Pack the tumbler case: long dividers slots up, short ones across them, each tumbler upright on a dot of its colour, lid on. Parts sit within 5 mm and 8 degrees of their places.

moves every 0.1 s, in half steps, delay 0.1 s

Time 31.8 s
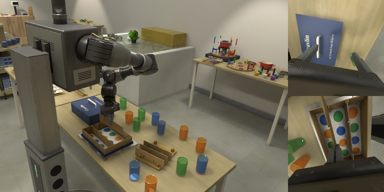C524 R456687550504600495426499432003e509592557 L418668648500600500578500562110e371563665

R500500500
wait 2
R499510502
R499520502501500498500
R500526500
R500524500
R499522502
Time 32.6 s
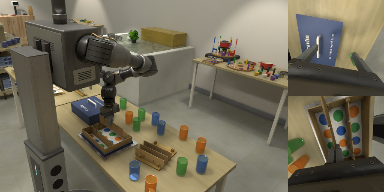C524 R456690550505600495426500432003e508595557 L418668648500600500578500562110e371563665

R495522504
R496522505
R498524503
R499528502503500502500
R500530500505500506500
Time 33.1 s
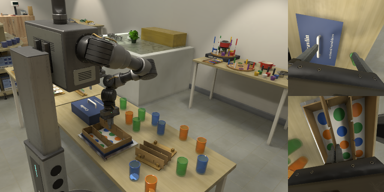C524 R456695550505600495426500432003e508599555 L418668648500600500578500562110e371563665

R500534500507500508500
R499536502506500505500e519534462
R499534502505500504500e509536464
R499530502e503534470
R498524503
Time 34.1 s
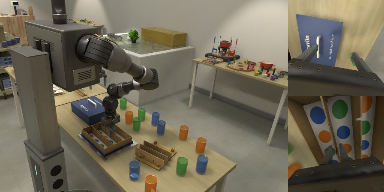C524 R456707550500600500426500432022e511609544 L418668649500600500578500563110e371563665

hold
hold
hold
R502480501
R503458500
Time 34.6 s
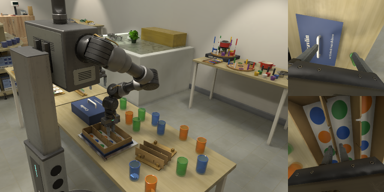C524 R456707550500600500426500432022e512609544 L418668648500600500578500562110e371563665

R506428495
R516414485498498499500
R542426461498496499500
R568456439500494500500e569460451
R587482423500492500500
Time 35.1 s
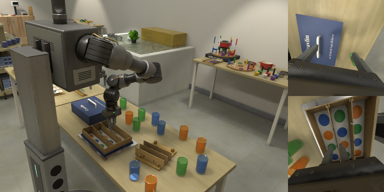C524 R459691547500600500427500432022e517600546 L418668648500600500578500562110e371563665

R593492419500490500500
R591496418500490500500
R587494420500492500500e580484350
R589494421500492500500e569484327
R589496421500492500500
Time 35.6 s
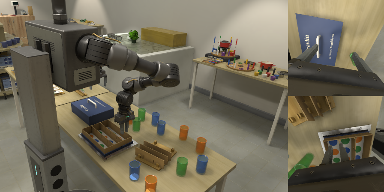C524 R481688528500600500432500426022e537594519 L418668648500600500578500562110e371563665

R590500420500490500500
R591500421500490500500
R591502421500490500500
R587502423501490498500
R582502427501492498500e488452372
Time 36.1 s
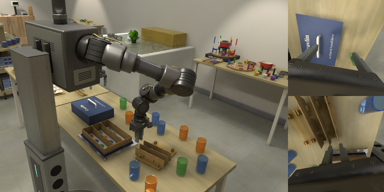C524 R503688509500600500438500422022e546586477 L418668648500600500578500562110e371563665

R576504432500492500500
R555512453500494500500
R532516474
R514516491
R506510495
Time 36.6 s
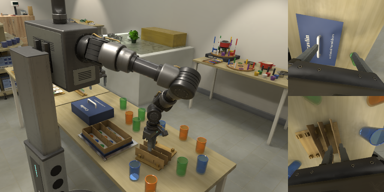C524 R518690495500600500442500418022e543579455 L418668648500600500578500562110e371563665

hold
hold
R500500500
hold
hold
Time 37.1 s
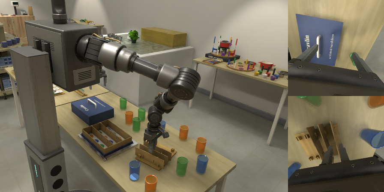C524 R519691494500600500442500418022e543579455 L418668648500600500578500562110e371563665

R495514504502498501500
R488530506
R483550510
R483560510
R487554508
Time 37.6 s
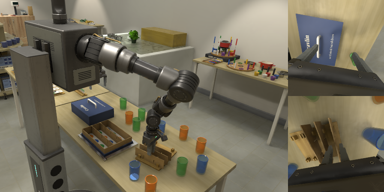C524 R517698496500600500443500418022e543583457 L418668648500600500578500562110e371563665

R491538506500500500478
R495520504
hold
hold
R500500500
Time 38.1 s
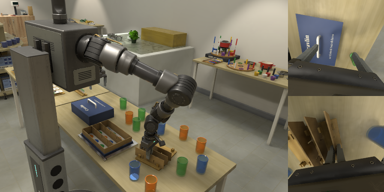C524 R516705497500600500443500418003e542589462 L418668648500600500578500562110e371563665

hold
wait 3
R500480500
R499456502500498500500e508470493
R491426506500494500500
R479410514500490500500
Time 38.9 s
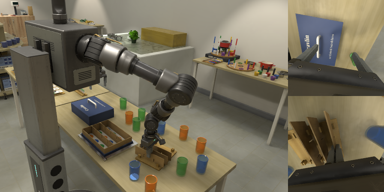C524 R516701497500600500443500418002e543587461 L418668648500600500578500562110e371563665

R454412535498478499500
R431430553498466499500
R413454567497456500500e520522634
R408470573499452502500e510528667
R405484574499452502500
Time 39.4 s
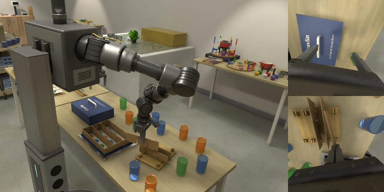C524 R503683506500600500462500408002e547583472 L418668648500600500578500562110e371563665

R405492574500452500500
R402498574498452499500
R403502573498450499500
R402502574500450500500
R402504574500452500500e406518657
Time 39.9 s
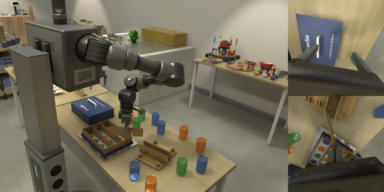C524 R480682524500600500502500400002e538592520 L418668648500600500578500562110e371563665

R402504574500452500500e393500650
R403504573500452500500e388486636
R403502573502452501500e392486611
R403502573502452501500
R407504571501454498500
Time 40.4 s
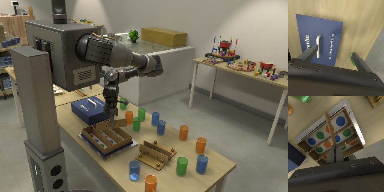C524 R457683542500600500542500409002e513592554 L418668648500600500578500562110e371563665

R418508563502458497500
R444514545505470494500
R470518527509484492500
R490516513509492492500
R496512505508496493500
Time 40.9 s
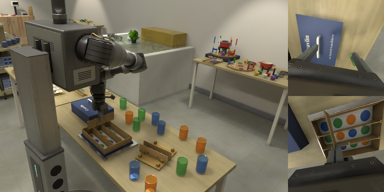C524 R440685556504600503567499425002e492594566 L418668648500600500578500562110e371563665

hold
R500502500
hold
hold
hold
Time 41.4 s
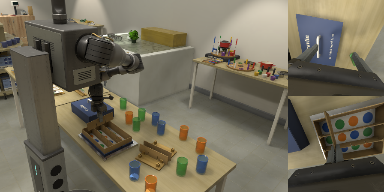C524 R440687557507600506568500427002e488595567 L418668648500600500578500562110e371563665

R500510500
R500520500
R500526500
R500522500502502501500
R497522498
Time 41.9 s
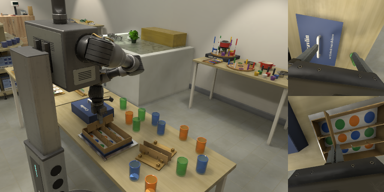C524 R440690557507600506568500427002e489597566 L418668648500600500578500562110e371563665

R495522496
R496522495
R498522499499500502500
R500526503496500505500
R502530504493500510500e534524471
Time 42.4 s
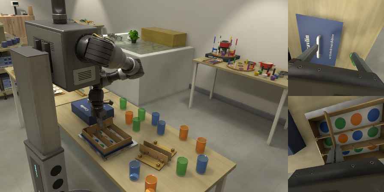C524 R439696556506600506567500426002e489602564 L418668648500600500578500562110e371563665

R505534504492500511500e538536459
R504536501493500510500e532534461
R503534500e515528474
R500528500
R499522502500500500500
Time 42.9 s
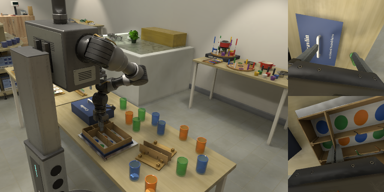C524 R440704557500600500567500426002e496608557 L418668648500600500578500562110e371563665

R499514502500500500520
R500508500
hold
hold
hold
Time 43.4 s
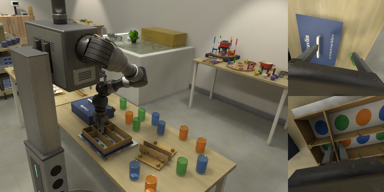C524 R440707557500600500567500426022e495610555 L418668648500600500578500562110e371563665

hold
hold
hold
R500478500
R501454498
R509424494498504499500
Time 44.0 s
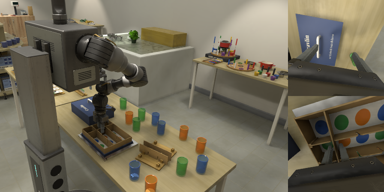C524 R440704557500600500567501426022e496610556 L418668648500600500578500562110e371563665

R524410485498510499500
R555428466498524499500
R584460448500536500500
R602486434500546500500e604482431
R607492430500548500500
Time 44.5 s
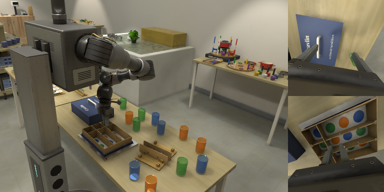C524 R451689550500600500553500415022e506600555 L417668649500600500578500563110e371563665

R606494432500548500500
R605496433498548499500
R603496432498548499500
R603496432499546502500
R605498433500546500500e583464345
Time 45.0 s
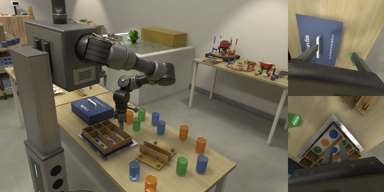C524 R477688533500600500515500401022e531596530 L418668648500600500578500562110e371563665

R606500435500546500500e567460340
R603500435500548500500e550458340
R605500433500548500500e535456336
R603500435500548500500
R603502435500546500500
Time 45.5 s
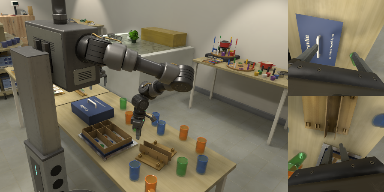C524 R502688517500600500475500403022e546587491 L418668648500600500578500562110e371563665

R599502437500544500500
R591504441500540500500
R565510459501530498500
R537516478501518498500
R516516492
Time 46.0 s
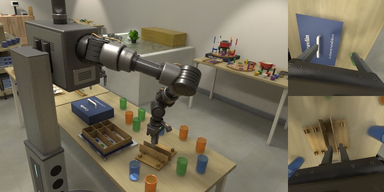C524 R523689504500600500446500416022e546578463 L418668648500600500578500562110e371563665

R508512496500504500500
hold
hold
hold
hold
